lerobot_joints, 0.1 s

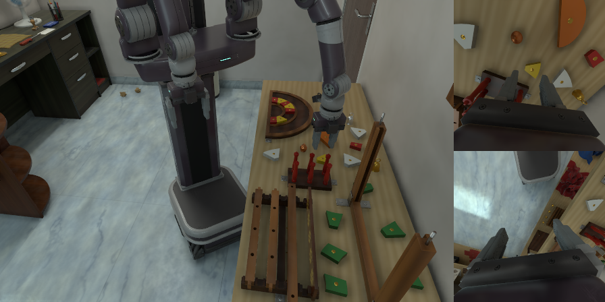R joints -13 8 35 119 0 17 13, 326 -128 232, 0 0 -100, 0 100 0, 94. L joints 13 55 23 81 1 21 -34, 471 285 80, -1 -1 -100, 33 94 -1, 45. Torso joints 793. Base. Camera 1078 -322 745, -71 29 -65, 41 91 -4
{"right_j1.pos": -12.9, "right_j2.pos": 8.3, "right_j3.pos": 35.4, "right_j4.pos": 119.1, "right_j5.pos": -0.2, "right_j6.pos": 17.2, "right_j7.pos": 13.1, "right_grip.pos": 100, "left_j1.pos": 13.4, "left_j2.pos": 55.3, "left_j3.pos": 23.1, "left_j4.pos": 80.6, "left_j5.pos": 0.7, "left_j6.pos": 21.5, "left_j7.pos": -33.6, "left_grip.pos": 48, "t1.pos": 793.3, "forward.pos": 0.0, "left.pos": 0.0, "turn_left.pos": 0.0}

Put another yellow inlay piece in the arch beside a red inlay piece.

{"right_j1.pos": -12.9, "right_j2.pos": 8.3, "right_j3.pos": 35.4, "right_j4.pos": 119.1, "right_j5.pos": -0.2, "right_j6.pos": 17.2, "right_j7.pos": 13.1, "right_grip.pos": 100, "left_j1.pos": 12.9, "left_j2.pos": 57.0, "left_j3.pos": 21.9, "left_j4.pos": 78.1, "left_j5.pos": -0.4, "left_j6.pos": 23.3, "left_j7.pos": -36.6, "left_grip.pos": 48, "t1.pos": 793.3, "forward.pos": 0.1, "left.pos": 0.0, "turn_left.pos": 0.0}
